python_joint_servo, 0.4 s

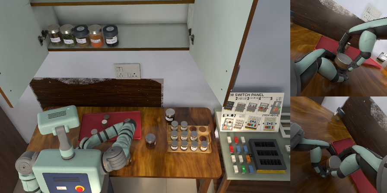R joints 82 29 -89 131 63 -111 133, 348 32 780, 0 0 -100, 91 41 0, 38, tips 21 12 104, 16 64 105, 3 61 105. L joints -21 2 -21 126 52 -36 34, 346 31 748, 23 -91 -34, -97 -25 0, 42, tips 12 -12 104, 18 -66 106, 4 -67 106. Torso joints 167. Base. Camera -562 -459 2267, 68 5 -73, 3 -100 -4
right.servo_j([1.432, 0.502, -1.547, 2.278, 1.103, -1.930, 2.326])
right.gripper.move(0.038)
right.move_thumb(0.021, 0.012, 0.104)
right.move_index(0.016, 0.064, 0.105)
right.move_middle(0.003, 0.061, 0.105)
left.servo_j([-0.364, 0.037, -0.367, 2.203, 0.907, -0.628, 0.599])
left.gripper.move(0.042)
left.move_thumb(0.012, -0.012, 0.104)
left.move_index(0.018, -0.066, 0.106)
left.move_middle(0.004, -0.067, 0.106)
torso.move(0.167)
base.move(0.000, 0.000, 0.000)

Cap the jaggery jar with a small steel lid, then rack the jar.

right.servo_j([1.511, 0.509, -1.476, 2.328, 1.275, -2.027, 2.415])
right.gripper.move(0.024)
right.move_thumb(0.016, 0.026, 0.102)
right.move_index(0.016, 0.053, 0.103)
right.move_middle(0.003, 0.059, 0.104)
left.servo_j([-0.372, 0.032, -0.367, 2.204, 0.902, -0.620, 0.594])
left.gripper.move(0.056)
left.move_thumb(0.012, -0.003, 0.104)
left.move_index(0.018, -0.075, 0.105)
left.move_middle(0.004, -0.075, 0.105)
